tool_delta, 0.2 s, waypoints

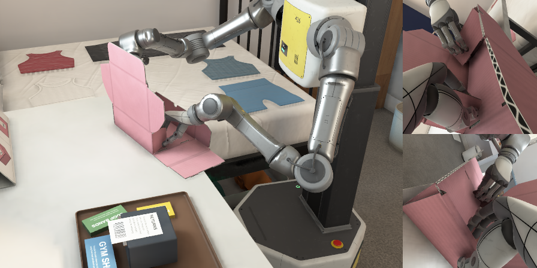R -241 742 1436, -38 87 -31, 63 0 -78, 42, tips 14 24 134, 25 84 135, 6 81 135, -11 79 132. L -113 780 1261, -45 88 -16, 73 26 -64, 0, tips 18 -49 132, 20 -61 136, 6 -60 136, -11 -61 131. Base. Camera 1578, 0 51 86, 100 -1 0

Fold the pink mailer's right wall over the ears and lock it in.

R502496509503490496494t500503500i500495500m500498500r500498500 L504504513499501499500t502475487i501521491m500512494r500504498 B500500500
